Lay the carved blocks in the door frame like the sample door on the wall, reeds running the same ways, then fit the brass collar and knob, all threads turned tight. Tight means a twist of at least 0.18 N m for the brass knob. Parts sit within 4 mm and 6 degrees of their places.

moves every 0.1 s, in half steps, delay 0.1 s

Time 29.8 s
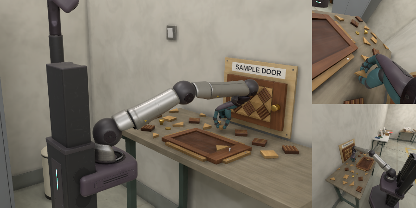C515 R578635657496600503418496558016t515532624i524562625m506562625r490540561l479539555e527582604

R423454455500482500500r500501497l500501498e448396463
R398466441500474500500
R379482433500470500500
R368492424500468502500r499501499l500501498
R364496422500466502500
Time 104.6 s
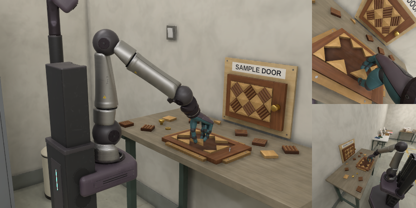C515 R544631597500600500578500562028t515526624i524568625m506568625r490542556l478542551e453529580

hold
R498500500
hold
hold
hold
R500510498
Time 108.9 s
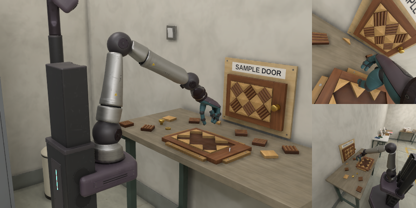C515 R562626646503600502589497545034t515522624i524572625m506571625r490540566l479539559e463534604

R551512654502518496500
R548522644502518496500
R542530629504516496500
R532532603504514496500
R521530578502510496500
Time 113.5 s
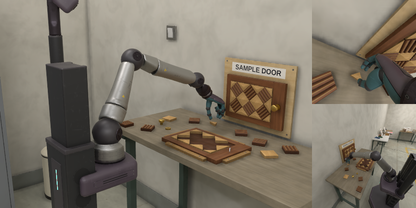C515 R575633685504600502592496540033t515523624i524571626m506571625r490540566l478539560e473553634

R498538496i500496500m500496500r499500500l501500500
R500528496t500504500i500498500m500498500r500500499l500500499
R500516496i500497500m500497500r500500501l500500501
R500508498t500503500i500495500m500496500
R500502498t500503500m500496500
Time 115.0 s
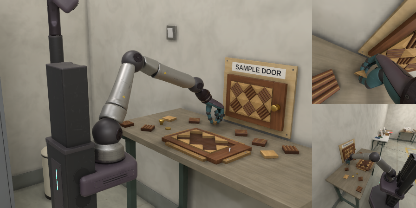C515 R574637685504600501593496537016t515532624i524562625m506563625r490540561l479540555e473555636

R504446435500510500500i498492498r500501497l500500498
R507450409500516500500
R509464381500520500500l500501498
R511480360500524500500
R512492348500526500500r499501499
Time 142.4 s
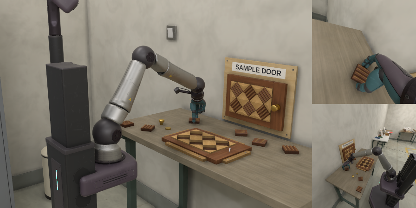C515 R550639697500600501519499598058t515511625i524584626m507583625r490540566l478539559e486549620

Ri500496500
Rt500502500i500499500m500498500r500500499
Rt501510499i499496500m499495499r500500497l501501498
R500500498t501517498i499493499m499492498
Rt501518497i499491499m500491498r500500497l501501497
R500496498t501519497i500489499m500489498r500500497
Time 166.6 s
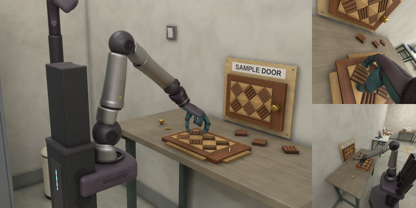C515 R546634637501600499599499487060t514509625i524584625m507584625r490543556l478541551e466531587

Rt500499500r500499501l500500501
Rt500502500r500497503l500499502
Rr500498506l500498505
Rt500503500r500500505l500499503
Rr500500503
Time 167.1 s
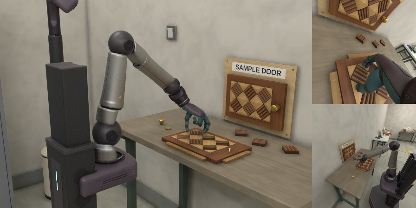C515 R545634637501600499599499487062t515507625i524584625m507584625r490541560l478540555e466531587

R500494498t500501500r500500502l501499503
R500476498r500500502
R502456500t500496500i500504500m500504500r500500502
R514454501r500500502l500500502
R531466505t500497500r500500502
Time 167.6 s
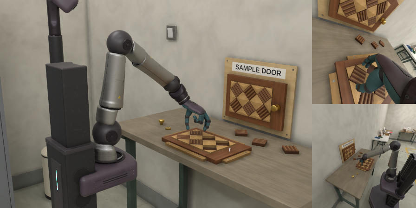C515 R546630637501600499599499487064t515507625i524586625m507586625r490541564l479539558e465531586

R559484510500502500500e543510510
R588494518r500499501
R617498525
R637498529502504500500
R650500532
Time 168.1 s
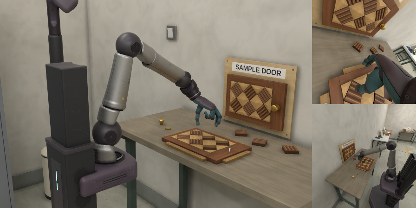C515 R561627640501600499599499486068t515505625i524588625m507588625r490540566l478539559e473533588

R652500532
R643508529500504498500
R629514526
R607522522
R584524518502502498500
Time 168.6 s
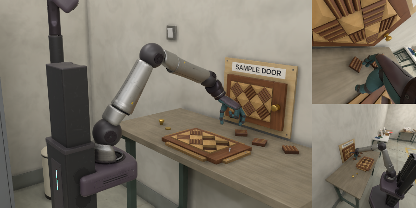C515 R590628646500600499599499484068t515505625i524588625m507588625r490540566l479539559e495543596

R559522510e550542515
R539516506e535530509
R522510504e522518504
hold
hold
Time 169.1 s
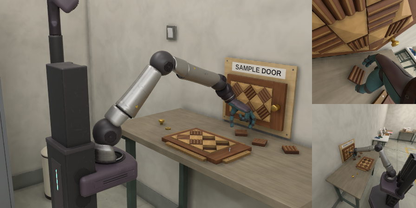C515 R600632648501600500599499483068t515505625i524588625m507588625r490540566l479539559e505551599

hold
hold
R498514500
R498530500t500504500i500496500m500496500
R498538500t501503500i500497500m500498500
R500538498t500503500i500497500m500497500
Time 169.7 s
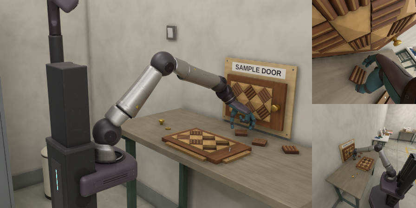C515 R600635649501600500599499483065t515507625i524587625m507587625r490540566l479539559e506552600

R500526498t500504500i500497500m500497500
R500518498t501511499i499493500m500494499r500500498l500501498
Rt500502500i500498500m500498500r500501500l501500500
Rt500497500i500502500m500502500r500500501
Rl500500501
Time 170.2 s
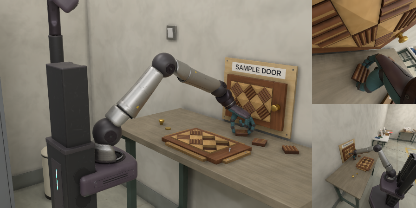C515 R601640649501600500599499483055t515512624i524582625m507582625r490540565l479539559e507554601

Rt500507500i500496500m500496500r499500500
Rt501516499i499491500m499492499r500500497l500500498
Rt500503500i500496500m500496500r500501500l500500501
Rt500503500l501500500
Rt500510498i500495499m500495499r500500499l500500499
Rt501519497i499491499m500492498r500500497l501500497
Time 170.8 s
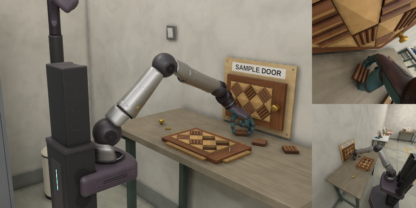C515 R601640649501600500599499483053t515513625i524581625m506581625r490541566l479539559e507554601

R498486498t501519497
R498464498t501519497i499489499m500490498r500500497l501501497
R493446495t501517497i499490499m499491498r500500497
R483440488t501516498l500500498
R464446475t501515498i500492500m500492499r500500497l500500498
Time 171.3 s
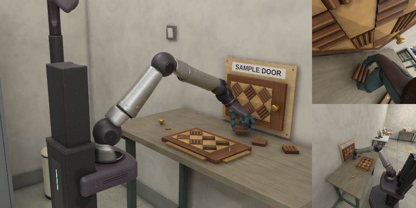C515 R600636648501600500599499483051t515514624i523580625m507580625r490540561l479540555e506552600

R442454459500498500500m500493499l500500498
R418464445t501514498r500501497l500501498
R399476433500496500500i499493499l500501498e415438448
R386488424t501512499m500494499e404440445
R382496419500496500500i499494499r499501499l500501499
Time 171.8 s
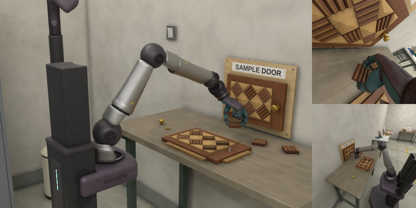C515 R589627641502600500599498484051t515514624i524580626m506580625r490541558l479541552e494542594

R382502423498494502500
R391508428
R406514437500496502500r500501499
R425518449
R442518461500498500500
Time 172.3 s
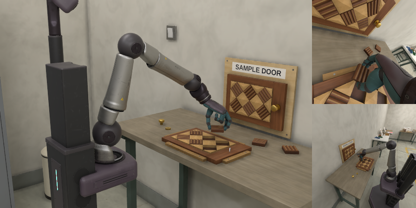C515 R566628626502600500599498487051t515514624i523580625m507580625r490542557l478542551e473533585

R461514472
R476510482
R487504489
R493502495
hold
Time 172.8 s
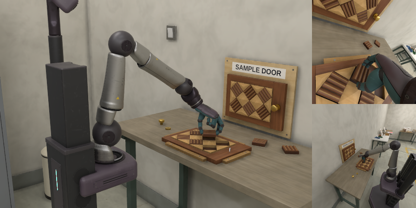C515 R558631621502600500599498488051t515514624i523580625m507580625r490542556l478542551e467531583

hold
hold
R498506500500498500500
R498514500
R498516500
R498512500500498500500
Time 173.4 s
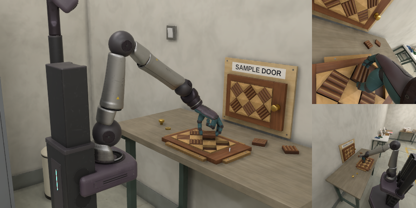C515 R558632621502600500599498489051t515514624i523580625m507580625r490542556l478542551e467531583

R498508500
R498508500t501510499i500495500m500496499
Rt500503500i500498500m500498500
R500502498t500499500i500501500m500501500
Rt500497500i500503500m500503500
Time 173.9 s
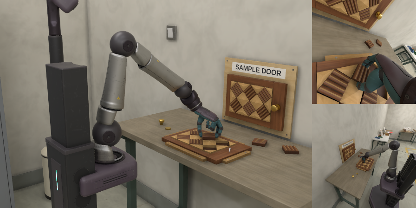C515 R558634621502600500599498489052t515513624i524581625m507581625r490542556l478542551e468531583

Rt500496500i500504500m500504500
Rt500496500
Rt500496500
Rt500496500
Rt500495500
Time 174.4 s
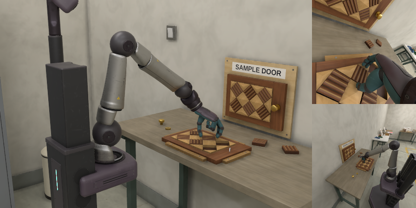C515 R558634621501600500599498489059t515510624i524585625m507585625r490542556l478542551e468531583

R498498498
R498496498
Rt499496500
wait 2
R500498500
Rt500501500
Rt500502500r500500501l500500501
R500494498r500500503l501498503
R498476498r500499503l501497504
R500456498t500497500i500504500m500504500r500498507l501497504
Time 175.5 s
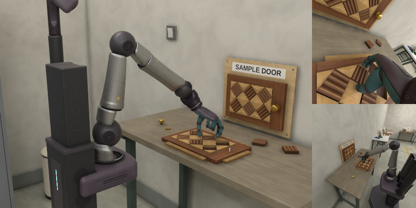C515 R558634621502600499599498489062t514508625i524585625m507585625r490542557l478541552e468531583

R514452495l500499505
R533460487r500500504
R562476478r500500502l500501503
R590490469t501500500r500500502
R619496463
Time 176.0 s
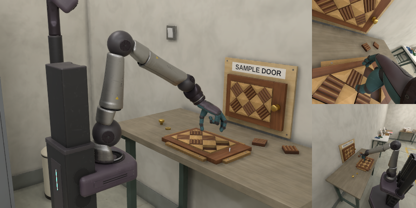C515 R562626620502600499599498490068t514505625i524588625m507588625r490541564l478539559e467531582

R640498455e604530492
R654498451
R660500447
R660500447
R660500449
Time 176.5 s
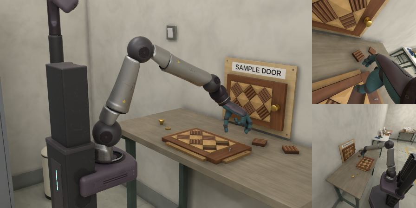C515 R589626611501600499599499490068t515505625i524588625m507589625r490540566l478539559e487537581

R660502449500498498500
R658506449
R648514452
R633522457
R609526464
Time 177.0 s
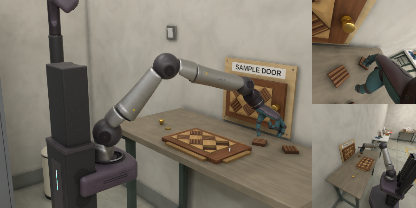C515 R621627601501600499600499490068t515505625i524588625m507589625r490540566l478539559e510553577

R586526472
R558520480
R539514488
hold
R510502497
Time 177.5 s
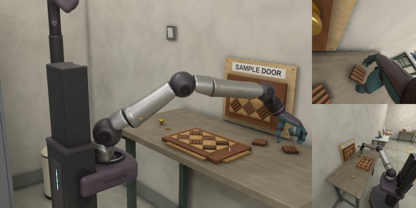C515 R638632595501600499600499490068t515505625i524588625m507589625r490540566l478539559e524569576

hold
hold
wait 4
R496498500
hold
R496496500
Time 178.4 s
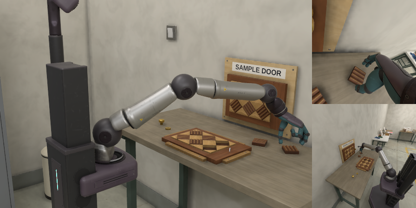C515 R640632595502600499600498490068t515505625i524588625m507589625r490540566l478539559e525571577

hold
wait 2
R498514500e505508493
R498528500t500504500i500496500m500496500
R498540500t500505500i500498500m500498500
R498538498t500503500i500497500m500497500
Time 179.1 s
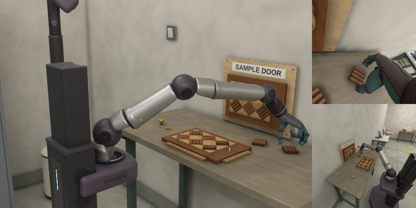C515 R640634595502600499600498491067t515506625i524588625m507588625r490540566l478539559e525571576

R498528500t500506500i500497500m500497500
R498516498t500504500i500496500m500495500
Rt500504500i500495500m500495500
R498502500t500504500i500495500m500495500
Rt500502500i500499500m500499500
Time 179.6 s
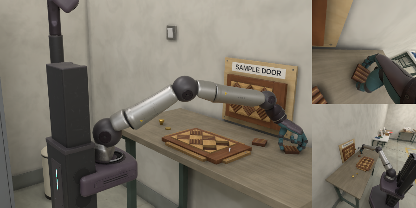C515 R640640595502600499600498490055t515512625i524582625m507582626r490540566l478539559e526572576

Rt500510499i500497500m499496499r500500498l500500498
Rt501517497i499493499m499493498r500500497
R498496500t501519497i499492499m500492498l501500497
R498476500t501519497i499490499m500490498r500500497
R494452501t501518497r500500497l501501498
R482440502t501516498l501501498
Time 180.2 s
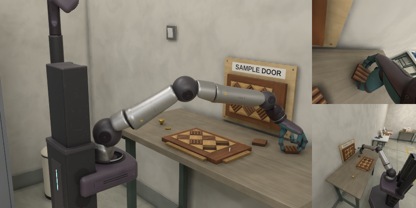C515 R640639595501600499600498490051t515515624i523581625m506581625r490540563l479539557e526572576

R464440503i500492499m500491498r500500497l500500498
R436448508t500515498l500500498
R407452513t500514498i500493499m500493499r500501497l500500498
R377466518500502500500t500513498l500501498
R355480520i499494500r500501498l500501498
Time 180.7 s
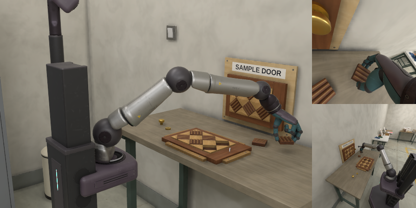C515 R632629596502600499600498490051t515514624i524580625m507580625r490540559l479540553e518561575

R341492521500502502500t501512499
R337498519m500494499r499501499l500501499e380412505
R335500522e378424506
R337502521500502502500
R347508521r500501499
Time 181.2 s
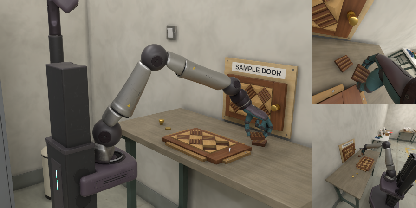C515 R602626601502600499599498489051t515514624i524580626m507580625r490542557l478542551e495541577

R361516517
R387520513
R409520511
R436516508
R456512504
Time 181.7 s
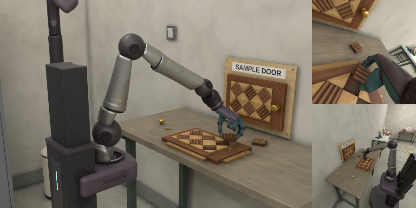C515 R576629605502600499599498489051t515514624i524580626m507580625r490543556l478542551e475533579

R474508502
hold
hold
hold
hold
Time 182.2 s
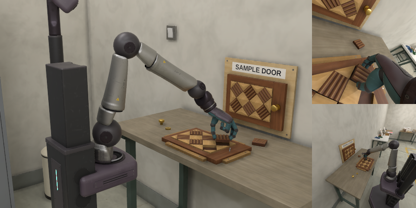C515 R570631606501600499599499489051t515514624i524580626m507580625r490543556l478542551e472532580

hold
hold
R500500498
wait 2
R500506498
R500514498
R500516498
R500514498
R500510498
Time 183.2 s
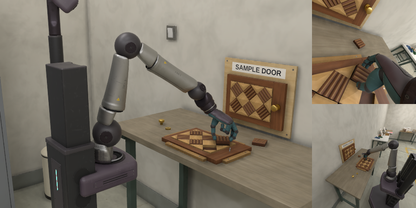C515 R570633606501600499599499489051t515514624i524580626m507580625r490543556l478542551e473532580

R500508498t501509499i500496499m500496499
Rt500503500i500499500m500498500
Rt500499500i500501500m500501500
R498500500500500498500t500497500i500503500m500503500
Rt500496500i500504500m500504500
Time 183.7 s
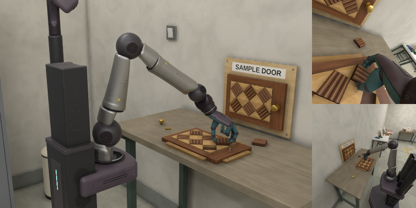C515 R571634605501600499599499489053t515513624i524581625m507581625r490543556l478542551e474533580

hold
Rt500496500
Rt500496500
R498500498
R498498498t500495500
R498496498
hold
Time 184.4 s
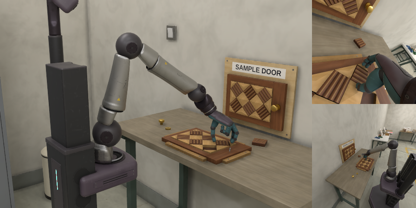C515 R571634606502600499599498489060t515510624i524585625m507585625r490543556l478542551e474533581

Rt500497500
hold
Rt501500500
Rt500502500
hold
R500494498r500500503l501498502
R498476498r500499504l500499503
R502456500500502500500t500497500i500504500m500504500r500498507l501498506
R514456503500504500500
